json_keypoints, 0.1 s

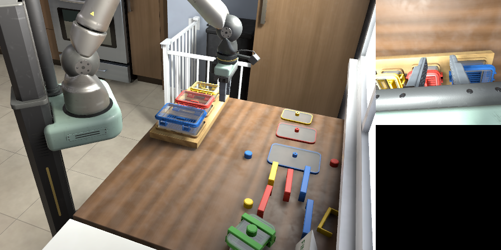R 462 -179 135, 2 3 -100, -69 -73 -3, 38. Base. Camera -36 -1087 686, 31 78 -55, 93 -37 1
{"arm": {"points": [460.2, -182.4, 254.8, 482.4, -157.8, 135.8, 442.5, -200.1, 133.9]}, "base": [0.0, 0.0, 0.000]}

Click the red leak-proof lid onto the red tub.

{"arm": {"points": [519.9, -213.7, 250.8, 541.6, -190.1, 131.6, 501.7, -232.4, 130.1]}, "base": [-0.2, -0.2, 0.000]}
